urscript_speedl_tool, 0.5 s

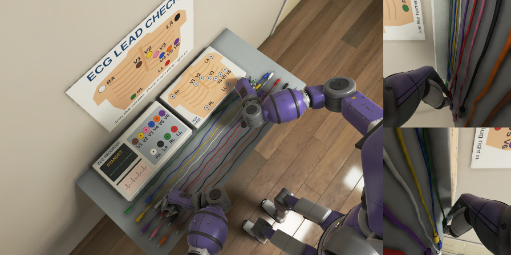R 244 1026 505, 55 57 61, -70 -8 71, 0, tips 10 37 124, 16 56 126, 6 45 63, -10 43 56. L -104 1025 -17, -58 57 -59, 75 8 -66, 0, tips 11 -38 124, 16 -57 126, 7 -45 63, -10 -43 56. Base. Camera 1054, -1 96 29, 100 1 0

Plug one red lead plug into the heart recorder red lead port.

speedl(in_tool([-0.005, 0.000, -0.004, 0.00, 0.00, 0.00]), a=5) # right
rq_move(255) # right
set_thumb([0.000, -0.019, 0.011]) # right
set_index([-0.004, 0.017, 0.011]) # right
set_middle([0.000, 0.000, 0.000]) # right
set_ring([0.000, 0.000, 0.000]) # right
speedl(in_tool([-0.005, 0.000, -0.004, 0.00, 0.00, 0.00]), a=5) # left
rq_move(255) # left
set_thumb([-0.004, 0.019, 0.010]) # left
set_index([-0.004, -0.017, 0.011]) # left
set_middle([0.000, 0.000, 0.000]) # left
set_ring([0.000, 0.000, 0.000]) # left
set_base([0.000, 0.000, 0.000])
